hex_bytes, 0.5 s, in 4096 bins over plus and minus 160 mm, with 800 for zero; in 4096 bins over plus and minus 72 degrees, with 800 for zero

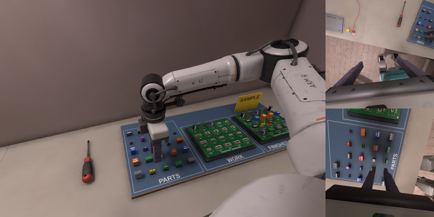R -25 445 365, 0 100 0, 31 0 -95, 30. L -285 126 30, 0 100 0, 74 0 68, 128. Base. Head -42 34. Camera 522, 0 57 82, 100 0 0

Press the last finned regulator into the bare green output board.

4CC93C8AF800800800C37800800800800800800000800800800800800
